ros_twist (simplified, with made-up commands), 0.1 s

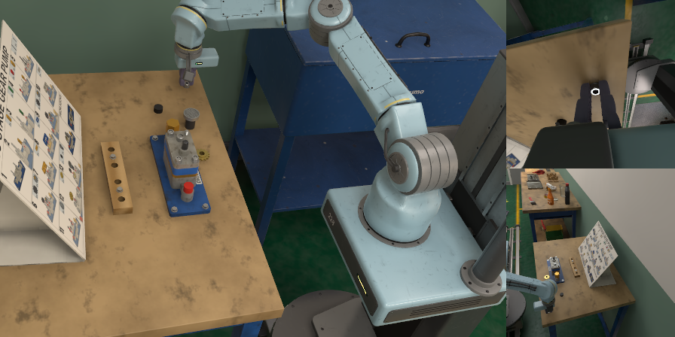R 426 -524 16, 0 0 -100, -100 -3 0, 12. Camera 821 788 1071, -32 -65 -69, -94 28 17

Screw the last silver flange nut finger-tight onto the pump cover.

twist: {linear: {x: 0.001, y: 0.005, z: 0.095}, angular: {x: 0.00, y: 0.00, z: 0.00}}
gripper: {position: 0.000}
